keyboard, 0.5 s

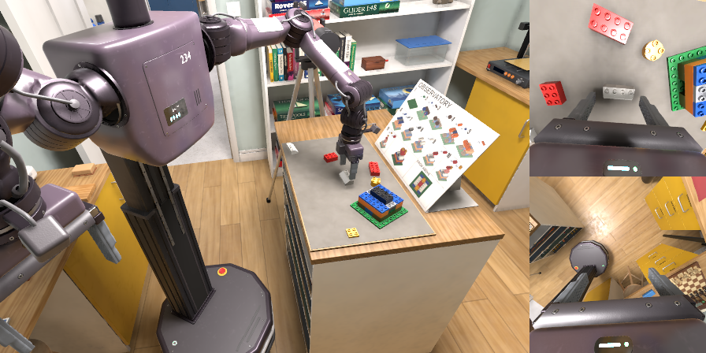R -252 309 194, 0 100 0, -44 0 -90, 110. L 248 679 877, 0 100 0, 17 0 -99, 80. Base. Camera 1557, -5 62 78, 100 8 0

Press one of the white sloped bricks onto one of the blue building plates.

L> d1 f20 s1
